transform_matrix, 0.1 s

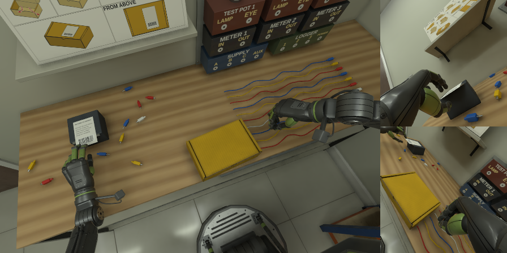R 426 -167 955, -4 9 -100, 91 42 0, 0, tips 14 43 124, 21 53 126, 4 52 125, -12 51 121, -28 53 109. L 614 462 881, 86 -2 -50, -50 1 -86, 30, tips 15 -24 124, 24 -69 125, 6 -69 125, -10 -40 66, -22 -39 59. Base. Camera 275 190 1539, 40 -15 -90, -38 -93 -1
right matrix: -0.416 0.908 -0.041 0.426 0.904 0.418 0.089 -0.167 0.098 0.000 -0.995 0.955; gripper: 0.000; thumb: 0.014 0.043 0.124; index: 0.021 0.053 0.126; middle: 0.004 0.052 0.125; ring: -0.012 0.051 0.121; little: -0.028 0.053 0.109
left matrix: -0.024 -0.503 0.864 0.614 -1.000 0.009 -0.022 0.462 0.003 -0.864 -0.503 0.881; gripper: 0.030; thumb: 0.015 -0.024 0.124; index: 0.024 -0.069 0.125; middle: 0.006 -0.069 0.125; ring: -0.010 -0.040 0.066; little: -0.022 -0.039 0.059
base: 0.000 0.000 0.000

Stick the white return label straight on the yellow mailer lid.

right matrix: -0.416 0.908 -0.040 0.425 0.904 0.418 0.090 -0.168 0.098 0.002 -0.995 0.955; thumb: 0.015 0.046 0.123; index: 0.022 0.051 0.125; middle: 0.004 0.051 0.125
left matrix: -0.021 -0.503 0.864 0.627 -1.000 0.009 -0.019 0.462 0.002 -0.864 -0.503 0.878; middle: 0.006 -0.070 0.125; little: -0.021 -0.039 0.059
